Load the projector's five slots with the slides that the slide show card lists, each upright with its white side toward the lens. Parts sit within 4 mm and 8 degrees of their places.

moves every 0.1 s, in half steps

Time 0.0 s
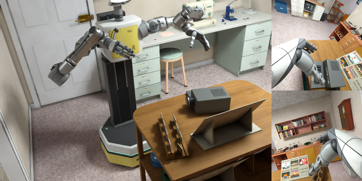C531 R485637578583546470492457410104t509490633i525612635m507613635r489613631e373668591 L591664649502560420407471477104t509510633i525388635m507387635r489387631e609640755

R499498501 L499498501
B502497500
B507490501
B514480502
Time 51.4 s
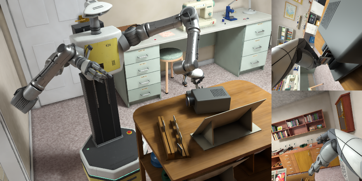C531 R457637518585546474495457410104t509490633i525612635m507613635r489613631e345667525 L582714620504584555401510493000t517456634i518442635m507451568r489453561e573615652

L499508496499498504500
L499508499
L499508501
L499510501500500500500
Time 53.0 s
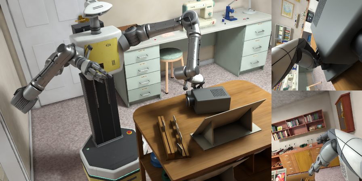C531 R457637518585546474495457410104t509490633i525612635m507613635r489613631e345667525 L582723619502584555401508492000t517456634i518442635m507451568r489453561e574620647

Lt501495498i501506498
Lt500502499i500501500
Li500501500
Lt500502499i500501500
Lt500503499
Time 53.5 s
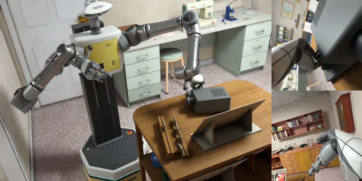C531 R457637518585546474495457410104t509490633i525612635m507613635r489613631e345667525 L582723619502584555401508492000t517460633i518442636m507452568r489453561e574620647

Lt499505500
Lt499508501
Lt499507501
hold
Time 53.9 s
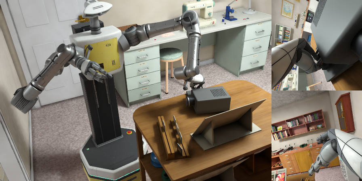C531 R457637518585546474495457410104t509490633i525612635m507613635r489613631e345667525 L582723619502584555401508492005t516468634i518442636m507452568r489453561e574620647

hold
hold
L499484501t500497501i498491500m499501512r500503511
L499468501500502500500
L496452501500512500500i499493500r500502507
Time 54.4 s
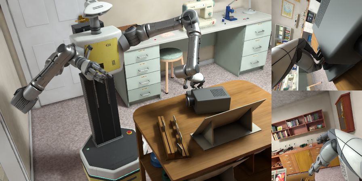C531 R457637517585546474495457410104t509490633i525612635m507613635r489613631e345667525 L582720619502584554401508492006t516467635i517436636m506453577r489456569e574618649

L493442502500524500500t500499500r500500502
L493438496500532500500m500500501
L490442487500536500500
L485452475500536500500
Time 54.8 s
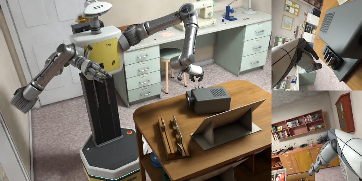C531 R457637518585546474495457410104t509490633i525612635m507613635r489613631e345667526 L581707618514584552401507515006t516465635i517434636m506453580r489456571e572610658

L481464462501536499500
L477478447501536499500
L472488437500536500500e488482461
L472494434500536500500
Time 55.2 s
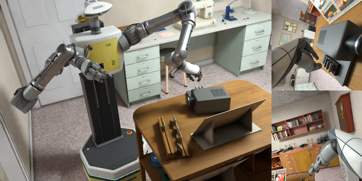C531 R457637517585546473495457410104t509490633i525612635m507613635r489613631e345668525 L577702606528584547409507542006t516465635i517434636m506453580r489456571e570606654

L472494431499536499500
L471496433497536500500
L471498433497538500500
L471498433499536501500
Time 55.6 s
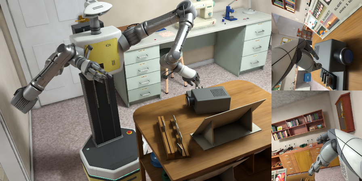C531 R457637517585546473495457410104t509490633i525612635m507613635r489613631e345667525 L572701590541584537425508565006t516465635i517434636m506453580r489456571e568604645

L471498433499536501500
L472498431497538500500
L473498433497538500500
L473498433499536501500
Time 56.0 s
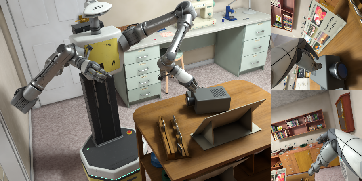C531 R457637517585546473495457410104t509490633i525612635m507613635r489613631e345667525 L566701574549584524446508584006t516465635i517434636m506453580r489456571e566603638

L473498433500536500500e488496472
L473498433497536500500e488498472
L475498434497536500500
L474498435497538500500
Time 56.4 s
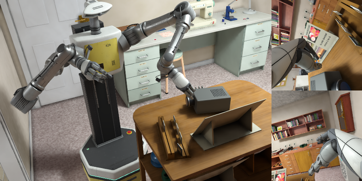C531 R457637517585546473495457410104t509490633i525612635m507613635r489613631e345667525 L560701558554583509471508595006t516465635i517434636m506453580r489456571e563603632

L476498435499538501500
L476498435499538501500
L476498435497536503500
L478498437497536503500
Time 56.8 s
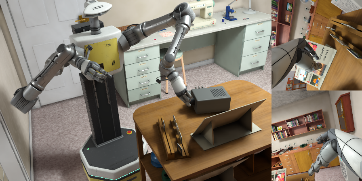C531 R457637517585546473495457410104t509490633i525612635m507613635r489613631e345667525 L555701542554584494498508600006t516465635i517434636m506453580r489456571e562604628

L478498437499538501500
L479498435497538500500
L479498435497536500500
L479498435499536501500e478500462
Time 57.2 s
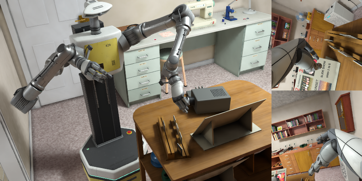C531 R457637517585546473495457410104t509490633i525612635m507613635r489613631e345667525 L550701527551583479526509596006t516465635i517434636m506453580r489456571e559604623

L479498435497538503500e468494455
L479500435497538503500e457490447
L479500435499536501500e441484434
L481500437499536501500
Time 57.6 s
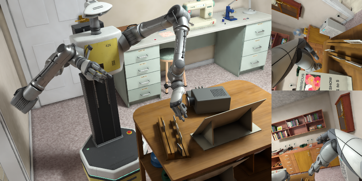C531 R457637517584546473495457410104t509490633i525612635m507613635r489613631e345667525 L544701512542584465552509585006t516465635i517434636m506453580r489456571e549601612

L482502438499536501500
L484510445499536501500
L484518451499536501500
L488530458499536501500e485562455
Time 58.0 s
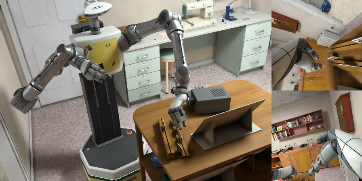C531 R457637517585546473495457410104t509490633i525612635m507613635r489613631e345667525 L540704498530584455574510567006t516465635i517434636m506453580r489456571e536603597

L490536462497536500500
L491546469497536500500
L494550475497536500500
L495548482499530501500
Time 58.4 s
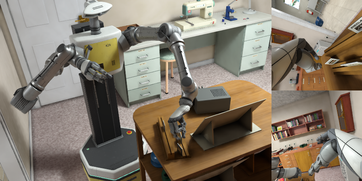C531 R457637517585546473495457410104t509490633i525612635m507613635r489613631e345667525 L537714490516584448589510544006t516465635i517434636m506453580r489456571e535620590

L497538489500522500500
L499520496
L499504501
L500496506497500500500
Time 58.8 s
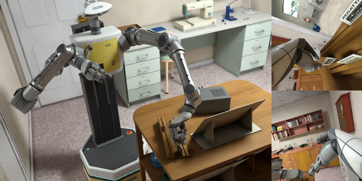C531 R457637517585546474495457410104t509490633i525612635m507613635r489613631e345667525 L536720488510584447593510535006t516465635i517434636m506453580r489456571e534628587

hold
L500498503500500500500
hold
hold
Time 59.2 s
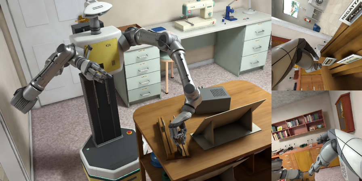C531 R457637517585546474495457410104t509490633i525612635m507613635r489613631e345667525 L536719488510584446593511534006t516465635i517434636m506453580r489456571e534628587

hold
hold
L501498504
L503498506
hold
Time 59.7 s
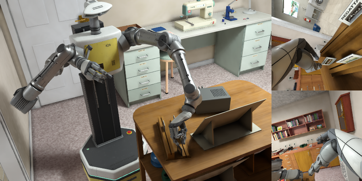C531 R457637517585546474495457410104t509490633i525612635m507613635r489613631e345667525 L537719488510584446593511534006t516465635i517434636m506453580r489456571e535628587

hold
hold
L500506503
L500514503
L500520503
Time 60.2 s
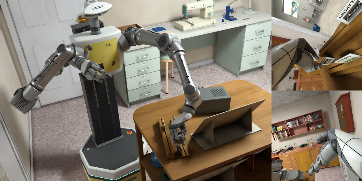C531 R457637517585546474495457410104t509490633i525612635m507613635r489613631e345667525 L537722488510584446593511534006t516465635i517434636m506453580r489456571e535630587

L500520503
L499516504
L499510504
hold
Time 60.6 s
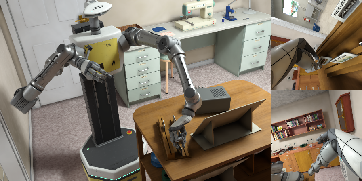C531 R457637517585546474495457410104t509490633i525612635m507613635r489613631e345667525 L537725488510584446593511534006t516465635i517434636m506453580r489456571e535633587

L500500503
hold
hold
Lt501497500i500502500
Lt501494500i500506500
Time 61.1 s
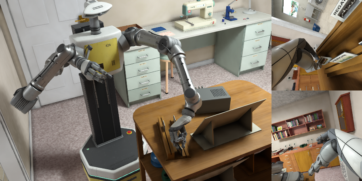C531 R457637517585546474495457410104t509490633i525612635m507613635r489613631e345667525 L537725488510584446593511534004t516464635i517435636m506453580r489456571e535633586

Lt501494500
Lt501494500i501506500
Lt501495500i501506500
hold
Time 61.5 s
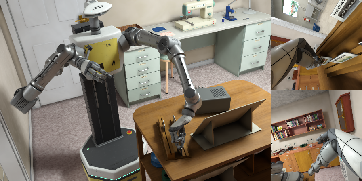C531 R457637517585546474495457410104t509490633i525612635m507613635r489613631e345667525 L537725488510584446593511534000t517458635i518441637m506453580r489456571e535633586

Lt501495498i501506498m500500499r500500499
Lt501491496i502509496m500500497r500500497
L500496503t501488495i502511495m500500496
L500480503t501488496r500500497
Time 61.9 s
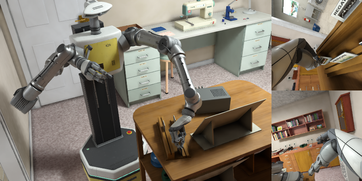C531 R457637517585546474495457410104t509490633i525612635m507613635r489613631e345667525 L537725488510584446593511534000t517457634i518442635m506452577r489456568e535633586

L500460503500496500500t501489496i501511496m500500497r500500497
L499440504500486500500t501489496m500500497r500500497
L499426504500476500500t501489496m500500497r500499497
L496412501500468500500t501489497m500500497r500499497
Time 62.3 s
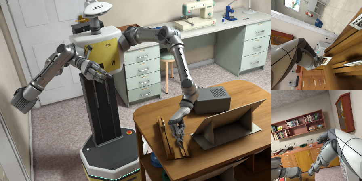C531 R457637517585546474495457410104t509490633i525612635m507613635r489613631e345667525 L537711488517584448588511547000t517456634i518442636m506452573r489456564e535621589

L496404504500464500500
L500410511500462500500t501489497m500500497r500499497
L507422521500462500500t501489496i502512496m501500497
L515438537500462500500
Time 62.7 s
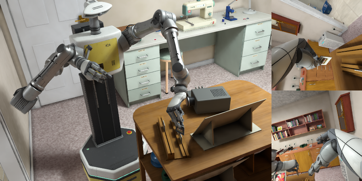C531 R457637517585546474495457410104t509490633i525612635m507613635r489613631e345667525 L538693491531584455571511570000t517456634i518442636m507452570r489455561e529600594

L522456555500462500500t501489496m500499498r500499499
L529474570500462500500
L535488581500462500500
L538496587503462500500
